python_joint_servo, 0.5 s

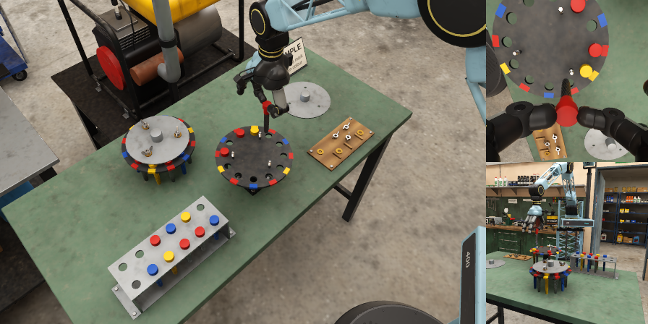R joints 18 38 -15 91 12 52 3, 699 -346 277, 0 0 -100, 77 -64 0, 20, tips 0 -23 157, 30 95 176, 0 20 159, -30 94 176. Torso joints 650. Base. Camera 499 382 1036, 21 -56 -80, -94 -35 0
arm.servo_j([0.319, 0.671, -0.258, 1.589, 0.206, 0.906, 0.045])
arm.gripper.move(0.020)
arm.move_thumb(0.000, -0.023, 0.157)
arm.move_index(0.030, 0.095, 0.176)
arm.move_middle(0.000, 0.020, 0.159)
arm.move_ring(-0.030, 0.094, 0.176)
torso.move(0.650)
base.move(0.000, 0.000, 0.000)

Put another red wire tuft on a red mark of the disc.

arm.servo_j([0.349, 0.675, -0.255, 1.578, 0.205, 0.912, 0.010])
arm.gripper.move(0.005)
arm.move_thumb(0.000, -0.016, 0.154)
arm.move_middle(0.000, 0.008, 0.154)
arm.move_ring(-0.030, 0.095, 0.176)
